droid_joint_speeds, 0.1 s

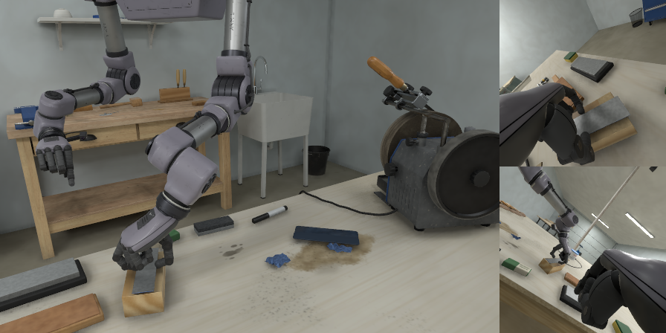R joints -24 7 112 71 -52 -75, 342 -121 151, 32 42 -85, 52 67 53, 0, tips 21 44 80, 20 47 125, 5 44 74, -11 40 66, -27 38 60. L joints 7 1 76 33 -61 -60, 467 191 49, 0 0 -100, -64 77 0, 19, tips 15 -22 108, 23 -69 109, 5 -45 63, -12 -42 56, -28 -39 51. Torso joints 720. Base. Camera 961 614 468, -88 -36 -32, -37 93 -2

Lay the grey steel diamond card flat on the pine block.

[0.01, 0.00, 0.00, 0.00, 0.00, 0.00, 1.00, 0.000, 0.000, 0.000, 0.000, 0.000, 0.000, 0.000, 0.000, 0.000, 0.000, 0.000, 0.000, 0.000, 0.000, 0.000, 0.04, 0.00, -0.12, 0.03, 0.06, -0.05, 0.96, 0.000, 0.000, 0.000, 0.000, 0.000, 0.000, 0.000, 0.000, 0.000, 0.000, 0.000, 0.000, 0.000, 0.000, 0.000, 0.000, 0.000, 0.000, 0.00]
